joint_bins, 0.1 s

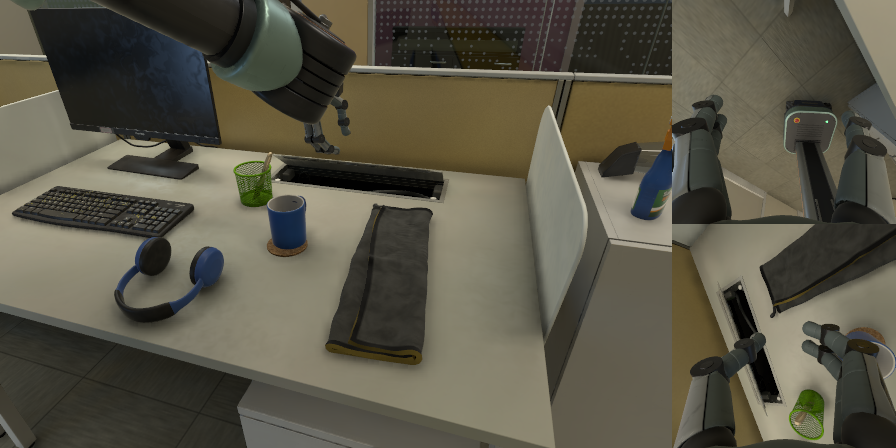R joints 10 57 77 29 -89 -128, 432 -700 972, -3 -45 -89, -44 81 -39, 40, tips 0 -29 145, 12 28 146, -12 28 146. L joints 25 0 82 0 -106 90, 544 237 892, 0 0 -100, 0 -100 0, 126, tips 0 75 145, 12 -74 147, -12 -74 147. Torso joints 797. Camera -318 -329 1272, 77 -37 -52, -45 -89 -3

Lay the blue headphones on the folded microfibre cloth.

121 123 144 120 117 127 82 128 128 128 128 128 128 128 128 128 128 128 128 128 128 128 255 128 128 128 128 128 128 128 128 128 128
